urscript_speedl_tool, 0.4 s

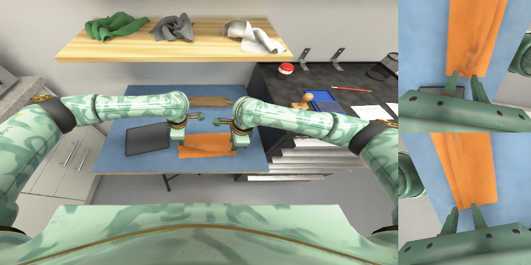R 143 501 254, 0 100 0, 0 0 100, 30. L -75 502 279, 0 100 0, 0 0 -100, 30. Base. Head 0 58. Camera 1381, 0 85 53, 100 0 0

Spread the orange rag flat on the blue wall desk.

speedl(in_tool([0.000, 0.000, 0.000, 0.00, 0.00, 0.00]), a=5) # right
rq_move(185) # right
speedl(in_tool([0.004, -0.018, 0.035, 0.00, 0.00, 0.00]), a=5) # left
rq_move(185) # left
set_base([0.000, 0.000, 0.000])
set_head([0.00, 0.00])
